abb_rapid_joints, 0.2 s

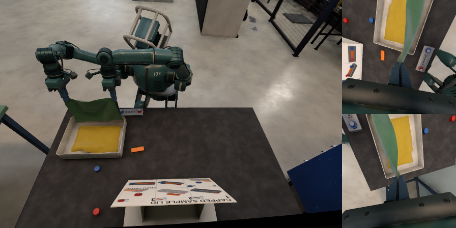R joints 136 51 -104 86 -67 101 -72, 472 -296 264, 23 7 -97, 92 29 24, 3. L joints 145 -6 -108 69 -45 91 -6, 404 -80 263, 23 7 -97, -93 -28 -24, 3. Torso joints 252. Base. Camera 881 287 863, -60 -9 -79, -23 97 6
T_ROB_R: MoveAbsJ [136.3,51.4,-104.0,86.1,-67.3,101.0,-71.9], vmax, fine, tool0;
T_ROB_R: g_MoveTo 2.6;
T_ROB_L: MoveAbsJ [145.1,-6.0,-108.3,69.4,-44.9,90.9,-6.2], vmax, fine, tool0;
T_ROB_L: g_MoveTo 2.7;
Set_torso [252.3];
Set_base [0.0,0.0,0.0];

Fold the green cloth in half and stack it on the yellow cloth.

T_ROB_R: MoveAbsJ [136.3,51.1,-104.0,86.1,-67.3,101.0,-71.7], vmax, fine, tool0;
T_ROB_R: g_MoveTo 0.0;
T_ROB_L: MoveAbsJ [145.1,-5.6,-108.3,69.8,-45.0,90.7,-6.3], vmax, fine, tool0;
T_ROB_L: g_MoveTo 2.3;
Set_base [-3.2,-11.9,-2.1];
